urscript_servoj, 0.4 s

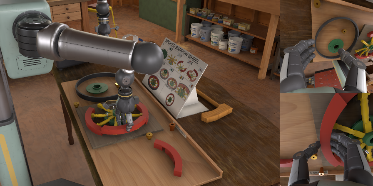R joints 86 41 -115 123 -68 -18 79, 377 -181 830, 0 0 -100, 1 100 0, 22, tips 0 -23 145, 23 20 146, 0 16 146, -23 20 146. L joints 118 66 -133 97 -69 23 -148, 476 409 957, -7 -23 -97, 6 -97 23, 64, tips 0 42 145, 23 -39 147, 0 -39 147, -23 -39 147. Torso joints 769. Base. Camera 20 -1168 1587, 34 80 -49, 92 -40 0
servoj([1.4926, 0.7162, -2.0044, 2.1401, -1.1803, -0.3061, 1.3834]) # right
rq_move(210) # right
set_thumb([0.000, -0.023, 0.145]) # right
set_index([0.023, 0.020, 0.146]) # right
set_middle([0.000, 0.016, 0.146]) # right
set_ring([-0.023, 0.020, 0.146]) # right
servoj([2.0665, 1.1475, -2.3194, 1.6989, -1.2038, 0.3965, -2.5780]) # left
rq_move(126) # left
set_thumb([0.000, 0.042, 0.145]) # left
set_index([0.023, -0.039, 0.147]) # left
set_middle([0.000, -0.039, 0.147]) # left
set_ring([-0.023, -0.039, 0.147]) # left
set_torso([0.769])
set_base([0.000, 0.000, 0.0000])

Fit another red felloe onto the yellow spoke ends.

servoj([1.4714, 0.7106, -2.0103, 2.1186, -1.1649, -0.3214, 1.3654]) # right
rq_move(240) # right
set_thumb([0.000, 0.002, 0.133]) # right
set_index([0.023, 0.007, 0.142]) # right
set_middle([0.000, 0.003, 0.141]) # right
set_ring([-0.023, 0.007, 0.142]) # right
rq_move(125) # left
set_base([0.000, 0.000, -0.0003])
